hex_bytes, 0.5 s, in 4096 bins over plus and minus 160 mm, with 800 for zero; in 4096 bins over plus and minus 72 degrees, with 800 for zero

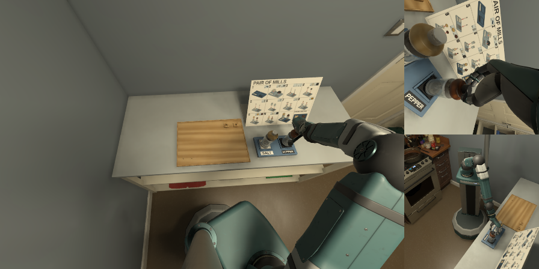R 514 702 398, 49 87 3, -7 0 100, 29, tips 15 25 124, 24 69 126, 7 69 125. Base. Head 62 62. Camera 885, 0 88 47, 100 0 0

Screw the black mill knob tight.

800800800800800800CFC8028388018017967FB8007A5801800800800800800
